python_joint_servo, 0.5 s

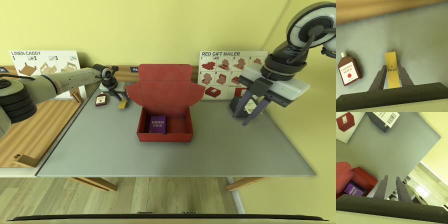R joints 115 58 -102 115 -73 94 -64, 395 -257 223, -1 0 -100, -86 -50 1, 30. L joints 86 27 -107 47 -86 54 -161, 703 289 33, 35 -2 -94, -5 -100 0, 39. Torso joints 360. Base. Head 0 48. Camera 149 0 527, 67 0 -74, 0 -100 0
right.servo_j([2.011, 1.017, -1.772, 2.013, -1.283, 1.636, -1.117])
right.gripper.move(0.030)
left.servo_j([1.499, 0.478, -1.875, 0.822, -1.503, 0.940, -2.817])
left.gripper.move(0.039)
torso.move(0.360)
base.move(0.000, 0.000, 0.000)
head.move(-0.001, 0.838)

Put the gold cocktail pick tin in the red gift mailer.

right.servo_j([2.011, 1.018, -1.772, 2.014, -1.283, 1.635, -1.117])
left.servo_j([1.729, 0.834, -1.988, 1.480, -1.653, 0.999, -2.482])
left.gripper.move(0.034)
head.move(-0.002, 0.837)
